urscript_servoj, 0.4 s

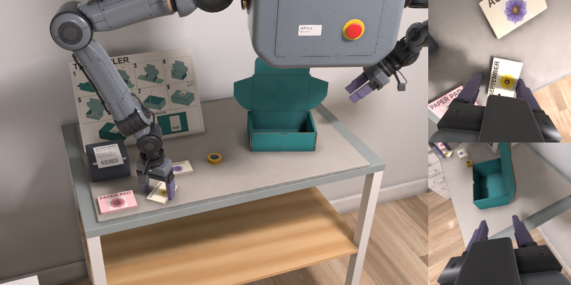R joints 75 65 -122 102 -20 22 37, 384 -236 176, 3 71 -71, 100 -4 0, 55. L joints -3 80 -87 110 8 -27 61, 76 405 23, 13 -6 -99, -41 -91 0, 75. Torso joints 686. Base. Camera -1185 290 1016, 84 -3 -55, -4 -100 0
servoj([1.3077, 1.1357, -2.1223, 1.7767, -0.3509, 0.3919, 0.6433]) # right
rq_move(105) # right
servoj([-0.0494, 1.3878, -1.5189, 1.9206, 0.1391, -0.4689, 1.0711]) # left
rq_move(51) # left
set_torso([0.686])
set_base([0.000, 0.000, 0.0000])

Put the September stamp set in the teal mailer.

rq_move(160) # left
set_base([0.000, 0.000, -0.0001])
